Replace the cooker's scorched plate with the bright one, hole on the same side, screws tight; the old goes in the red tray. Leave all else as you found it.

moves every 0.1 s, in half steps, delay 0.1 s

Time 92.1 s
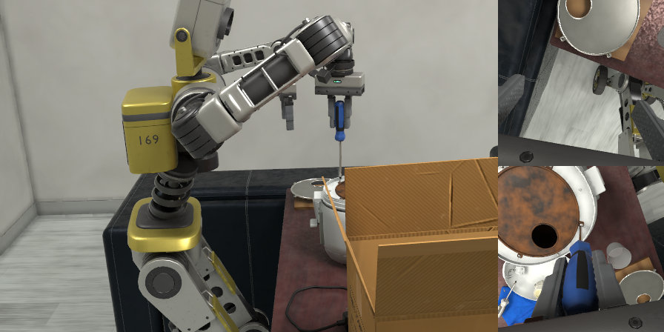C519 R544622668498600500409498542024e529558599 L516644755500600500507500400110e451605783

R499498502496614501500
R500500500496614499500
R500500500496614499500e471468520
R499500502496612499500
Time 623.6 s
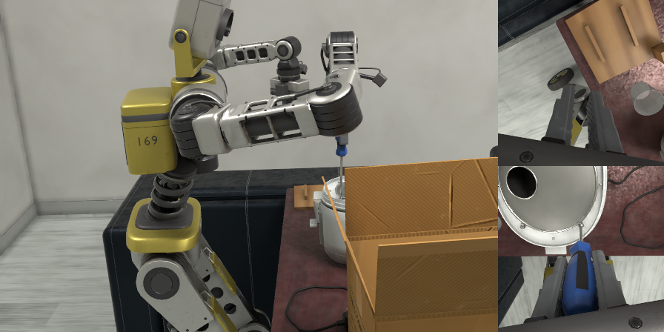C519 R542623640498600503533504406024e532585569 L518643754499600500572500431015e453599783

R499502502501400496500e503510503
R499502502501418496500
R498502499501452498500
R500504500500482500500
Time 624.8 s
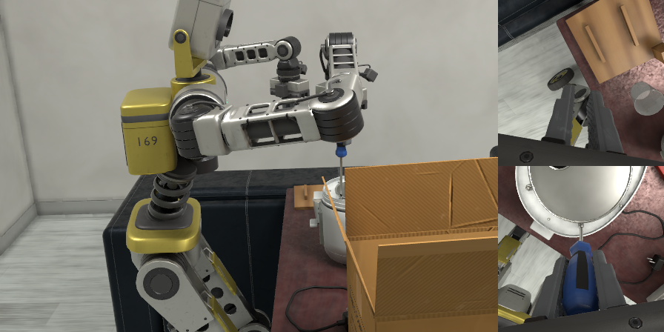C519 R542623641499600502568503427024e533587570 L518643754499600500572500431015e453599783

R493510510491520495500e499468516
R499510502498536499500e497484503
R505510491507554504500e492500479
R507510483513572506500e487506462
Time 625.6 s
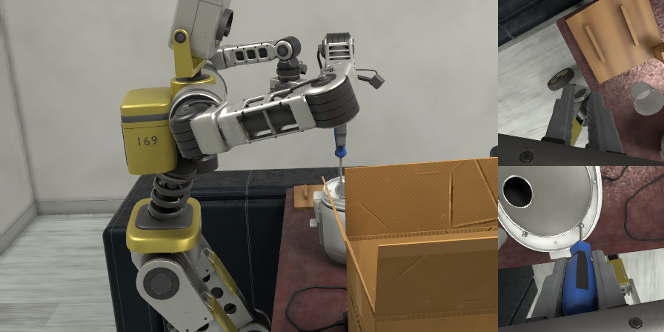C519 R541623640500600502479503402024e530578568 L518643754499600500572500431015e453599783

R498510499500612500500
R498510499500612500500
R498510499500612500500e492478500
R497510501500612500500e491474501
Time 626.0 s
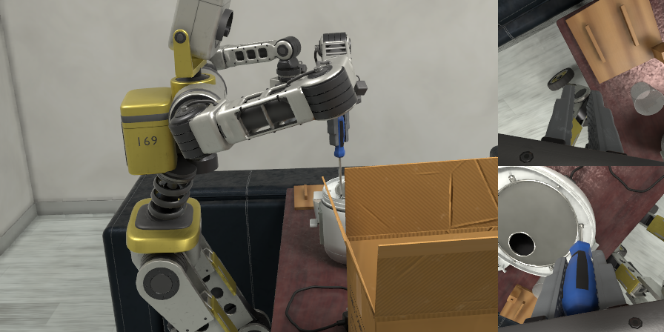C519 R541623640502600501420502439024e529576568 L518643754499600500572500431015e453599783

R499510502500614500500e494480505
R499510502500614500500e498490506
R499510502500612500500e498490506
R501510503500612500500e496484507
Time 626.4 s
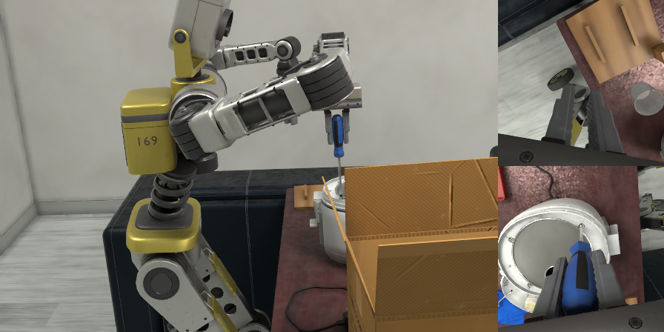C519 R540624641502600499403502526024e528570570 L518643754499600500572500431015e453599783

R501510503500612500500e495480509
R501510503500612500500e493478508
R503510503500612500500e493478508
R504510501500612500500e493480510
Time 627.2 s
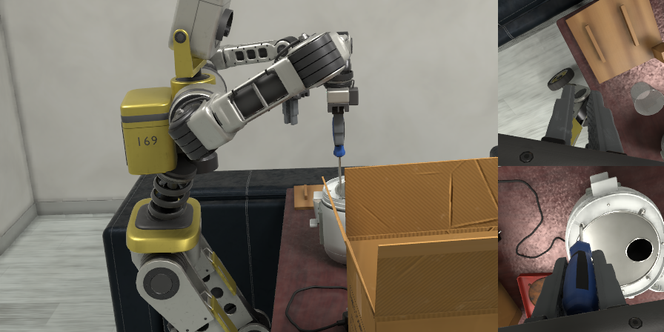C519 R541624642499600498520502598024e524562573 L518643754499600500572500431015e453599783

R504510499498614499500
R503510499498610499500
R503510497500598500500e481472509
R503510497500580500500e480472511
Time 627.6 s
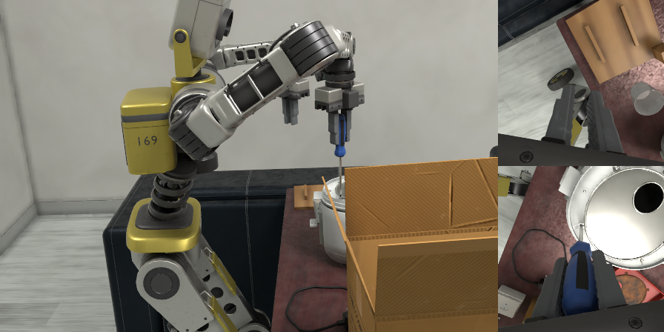C519 R541624642498600499588502548024e520555575 L518643754499600500572500431015e453599783

R503510499500550500500e489484507
Re499494504
R501510498
hold
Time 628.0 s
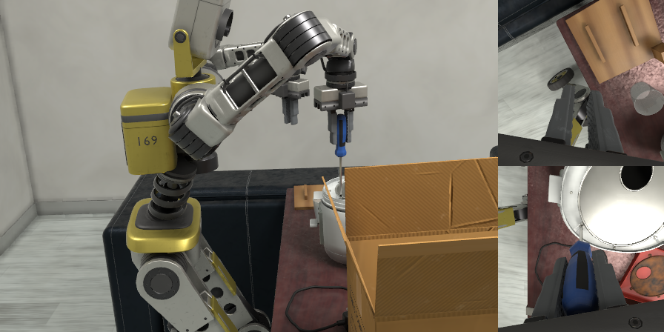C519 R541624642497600500596503528024e519552576 L518643754499600500572500431015e453599783

R501510498500500500500
R501504498500492500500
R501496498500478500500
R501496498500450500500
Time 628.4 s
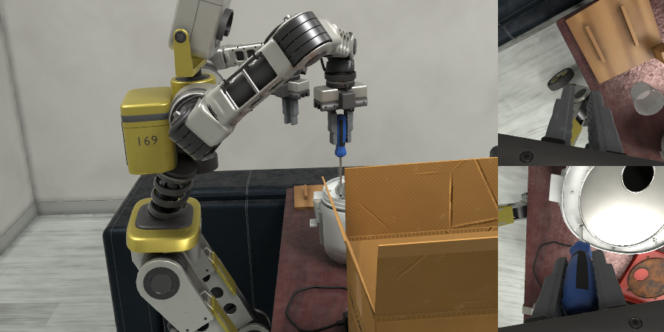C519 R541624641498600500594502533024e519553576 L518643754499600500572500431015e453599783

R500496500502424501500
R500500500504404501500
R501500498504394501500
R499500497502388501500
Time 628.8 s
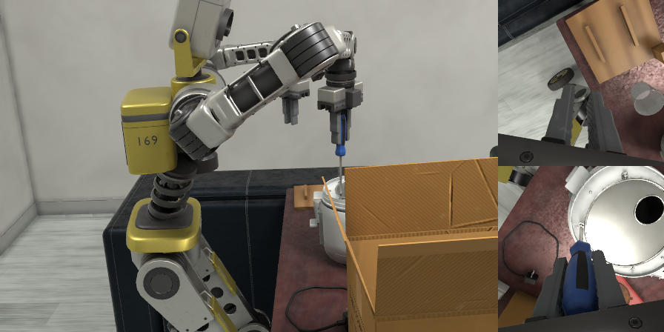C519 R541623641497600500550502586024e523559573 L518643754499600500572500431015e453599783

R499500497503386499500e511526491
R501500498504386499500
R501500498504388501500
R501500496504388501500
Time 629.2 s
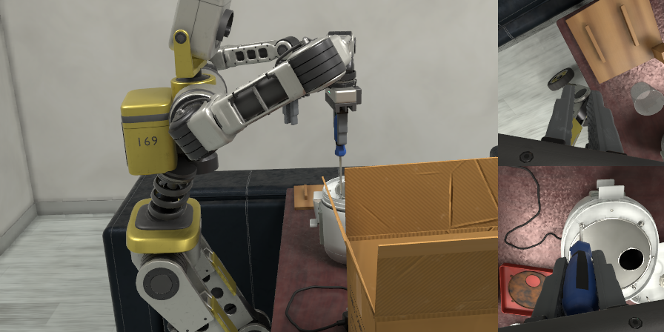C519 R541623641497600500469499595024e525565571 L518643754499600500572500431015e453599783

R501500498504386499500e509524490
R501500498504386499500
R501500498504386499500
R503502499504388499500
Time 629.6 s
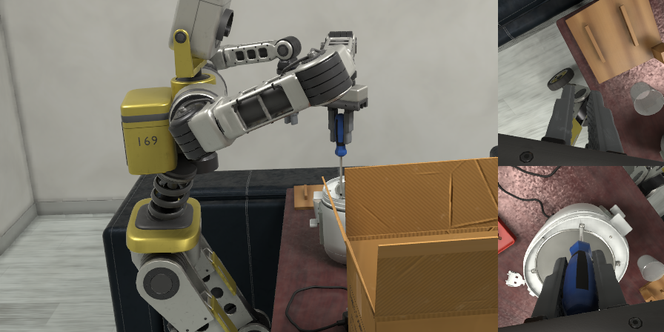C519 R542623640497600501413497549024e527569569 L518643754499600500572500431015e453599783

R501500498505388497500e507520498
R500500500503386497500
R500500500503386497500
R500502500503386499500
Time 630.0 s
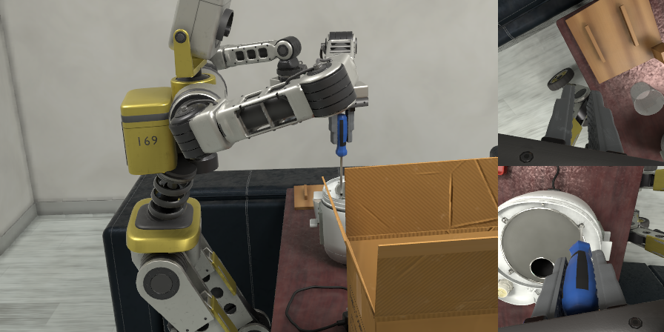C519 R542623640498600502409499458024e529576569 L518643754499600500572500431015e453599783

R500500500503386499500e506518500
R502500501503386497500
R500500500505388497500
R500500500503388499500
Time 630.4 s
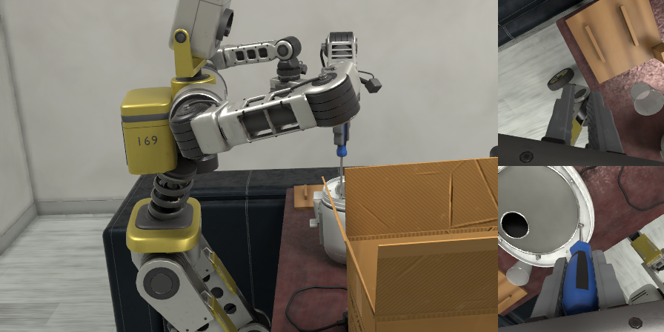C519 R542623640498600503461502408024e531579569 L518643754499600500572500431015e453599783

R500500500503386497500e505516504
R499500502503386497500
R497500501503388497500
R499500502501400496500
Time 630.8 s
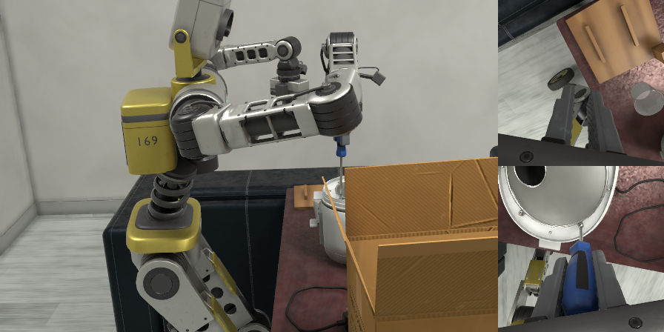C519 R542623640498600503543504410024e532584569 L518643754499600500572500431015e453599783

R500502500501418496500
R500504500501452498500
R500504500500482500500
R500506500
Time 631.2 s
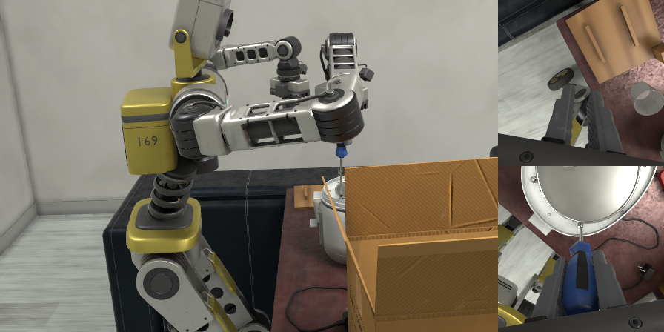C519 R542624640498600503581503441024e533587570 L518643754499600500572500431015e453599783

R498510499
hold
R500510500
hold
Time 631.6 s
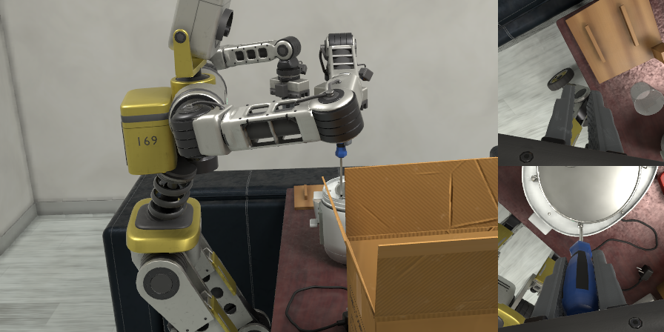C519 R542624640499600503581503441024e533587570 L518643754499600500572500431015e453599783

hold
R499502502e499496497
R497496501e498490499
R497498501
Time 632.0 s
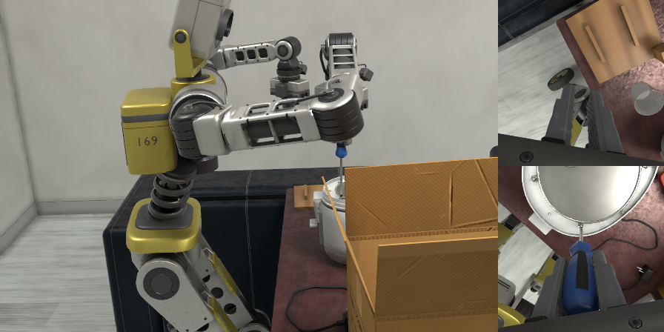C519 R542624640498600503581503442024e533587570 L518643754499600500572500431015e453599783

R500502500
R500508500
R500508500
R500510500
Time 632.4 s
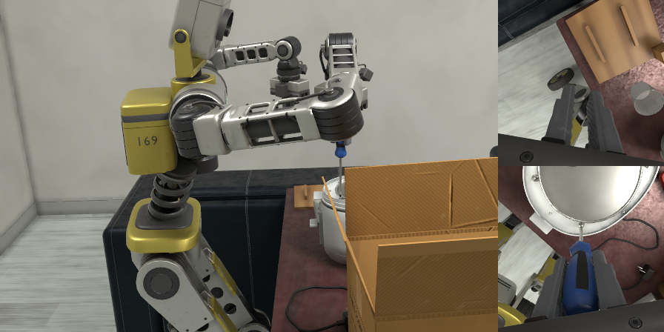C519 R541624640498600503581503441024e533586570 L518643754499600500572500431015e453599783

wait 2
R502502501
R502496501
hold
R500502500
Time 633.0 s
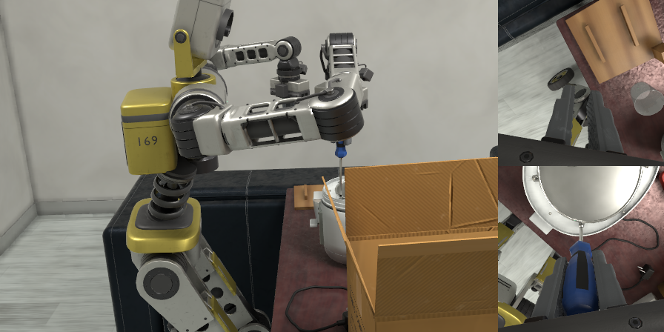C519 R542624640498600503581504441024e533586570 L518643754499600500572500431015e453599783

R500508500
R500508500
R500508500
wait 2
R502508501499532502500
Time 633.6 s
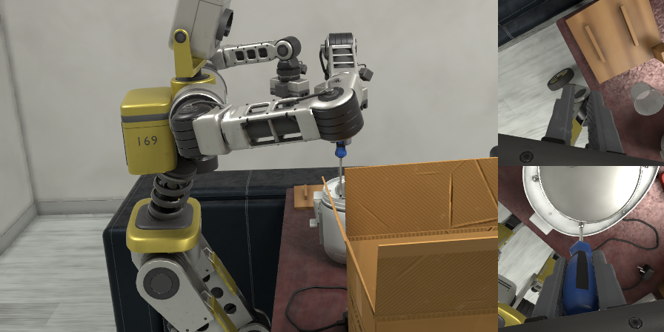C519 R541624641498600503581503441024e533586570 L518643754499600500572500431015e453599783

R502508501497558501500
R496508507493544496500
R492508512490520493500
R493508508491514495500
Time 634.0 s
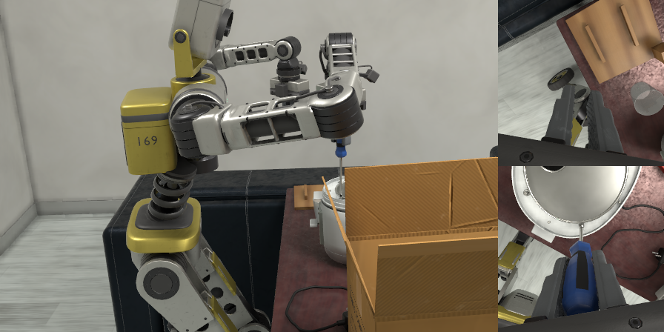C519 R541624641499600501562501422024e533585571 L518643754499600500572500431015e453599783

R499508502498522499500
R505508491507542504500
R507508485513566506500
R504508489508590502500e487494473
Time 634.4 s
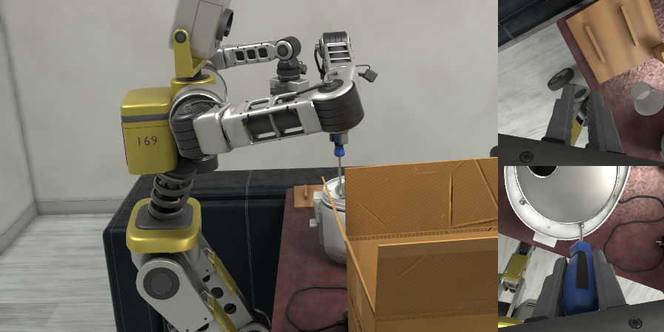C519 R541624641500600501541501409024e532584570 L518643754499600500572500431015e453599783

R499508496500604500500e491482489
R498508499497610501500e494480498
R498510499499612502500e494482498
R496510499499614502500
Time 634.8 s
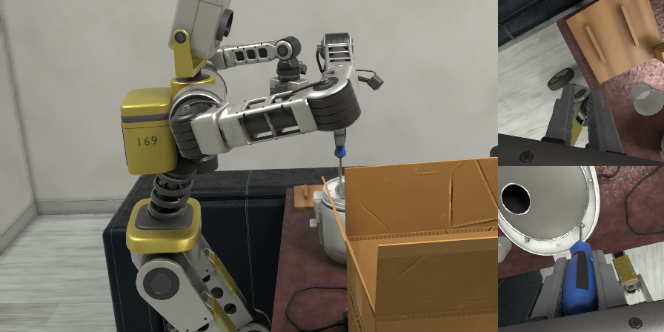C519 R541624641501600503478503403024e531581569 L518643754499600500572500431015e453599783

R496510501500614500500
R496510501499614502500
R497510501499612502500
R497510501499612502500e494476506
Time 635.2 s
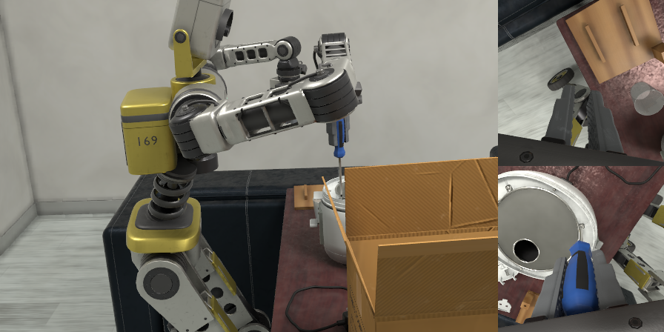C519 R540624641503600501413503450024e530577569 L518643754499600500572500431015e453599783

R497510503499614502500
R499510504499614502500
R499510504499612502500
R499510502502612501500
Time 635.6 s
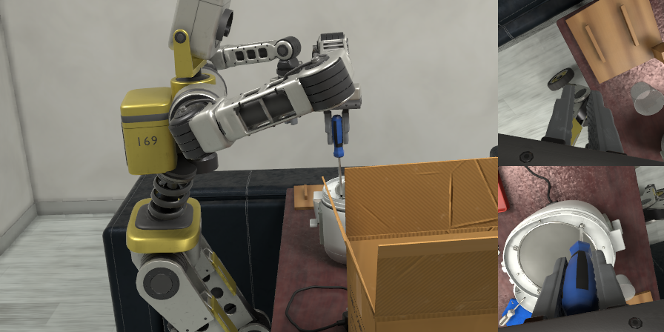C519 R540624641503600499405503530024e528571570 L518643754499600500572500431015e453599783

R499510502502610501500e492478506
R501510503502598501500e491478508
R501510503499582502500
R501510503500548500500
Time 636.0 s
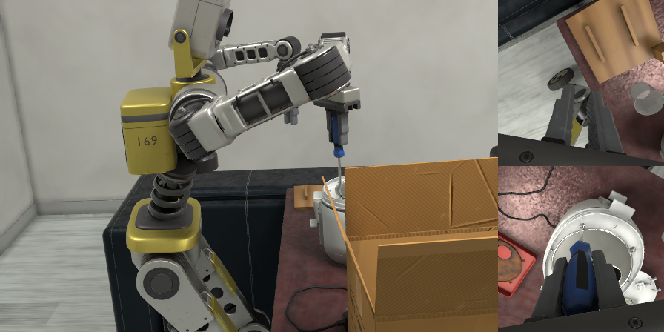C519 R540624641501600498452503588024e527567572 L518643754499600500572500431015e453599783

R499510502502518501500
hold
hold
R502502501501490503500
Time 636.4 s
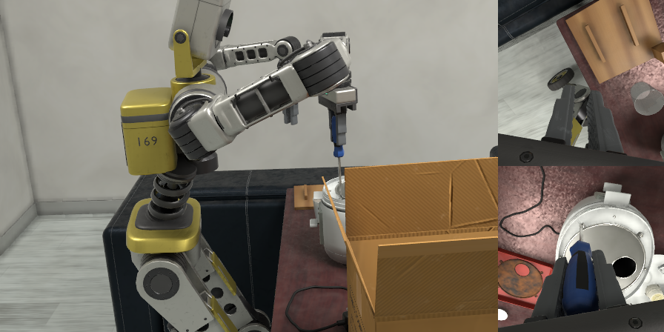C519 R540624642501600497472503596024e526565573 L518643754499600500572500431015e453599783

R502496501501476503500
R500494500501450503500
R501496498501424503500
R501500496501402503500
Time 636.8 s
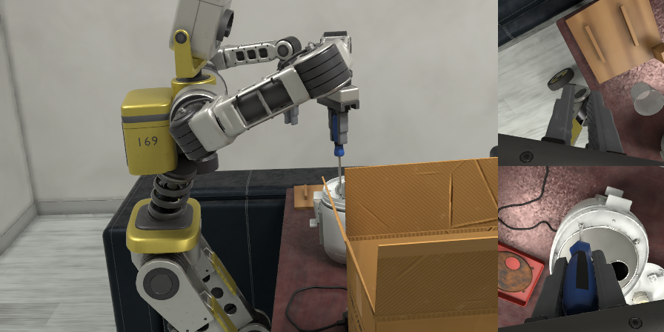C519 R540623642500600498453502588024e527567572 L518643754499600500572500431015e453599783

R503500497501388503500e508522494
R503500499502382501500
R503500499502382501500
R503500497503382503500
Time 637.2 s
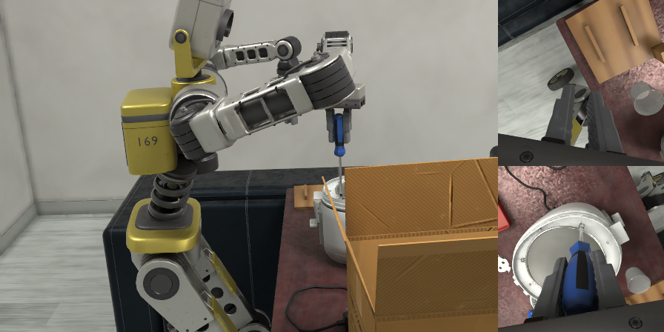C519 R541623641500600499402500518024e529574571 L518643754499600500572500431015e453599783

R503500497503382503500e506520495
R503500499504382501500
R503500499504382499500
R503500499504382499500
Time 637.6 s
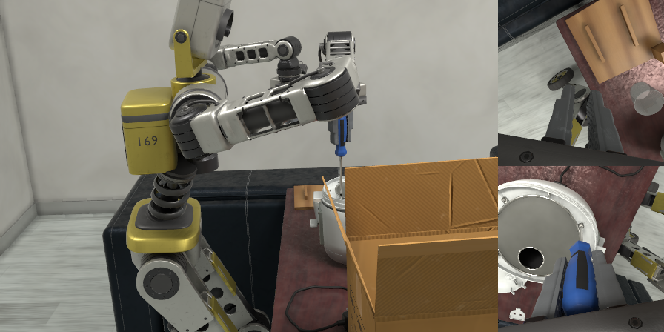C519 R541623641499600501417499445024e530577570 L518643754499600500572500431015e453599783

R503500499503382499500
R500500500503382499500
R500500500503382499500e505516504
R500500500503382497500
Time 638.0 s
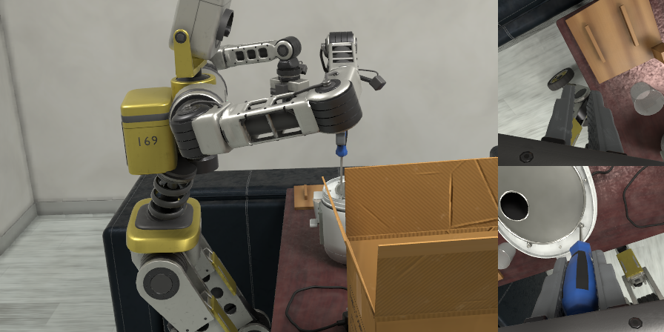C519 R542623640498600502489502401024e532583569 L518643754499600500572500431015e453599783

R500500500503384497500
R497502501503398499500
R499502502503418499500
R500504500501452498500
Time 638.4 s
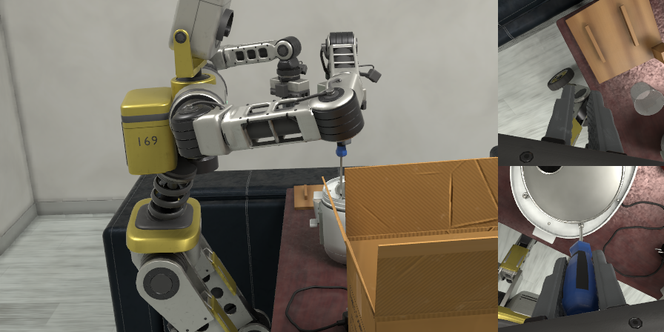C519 R542623641497600503571504430024e533588570 L518643754499600500572500431015e453599783

R500506500501482498500
R500506500500496500500
R500508500
R500510500
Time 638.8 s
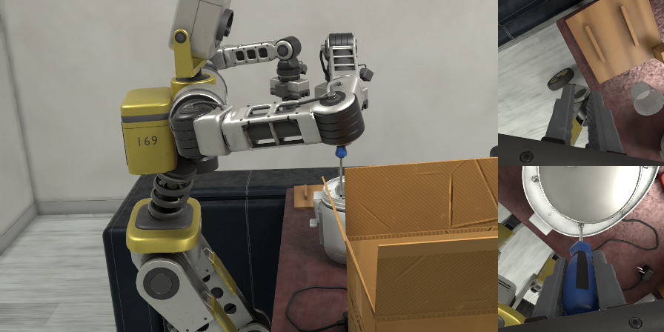C519 R542624641498600503581503441024e533588570 L518643754499600500572500431015e453599783

hold
hold
R500510500499512502500e499498497
R499510502498522499500e498490499
R496510507495516496500e501484511
